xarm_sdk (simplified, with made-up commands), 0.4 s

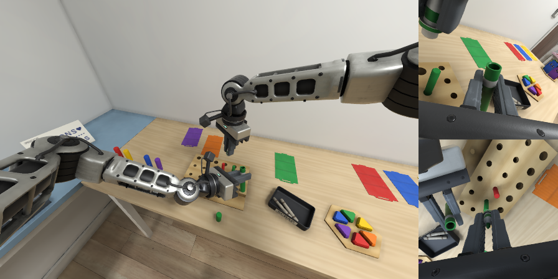R 474 -33 176, 0 0 -100, 83 55 0, 11. L 418 -90 119, 50 -84 -23, -77 -55 33, 17. Base. Head 5 40. Camera 125 7 515, 76 6 -64, 8 -100 0
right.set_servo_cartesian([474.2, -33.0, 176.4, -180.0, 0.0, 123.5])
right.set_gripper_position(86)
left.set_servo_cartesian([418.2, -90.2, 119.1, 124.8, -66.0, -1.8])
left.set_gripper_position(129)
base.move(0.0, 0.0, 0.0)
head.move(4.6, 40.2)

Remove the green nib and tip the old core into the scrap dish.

right.set_servo_cartesian([489.6, -104.8, 119.0, -179.9, 0.1, 123.5])
right.set_gripper_position(0)
left.set_servo_cartesian([382.9, -171.5, 112.8, 114.5, -51.9, 1.0])
left.set_gripper_position(0)
base.move(-0.1, 0.0, 0.0)
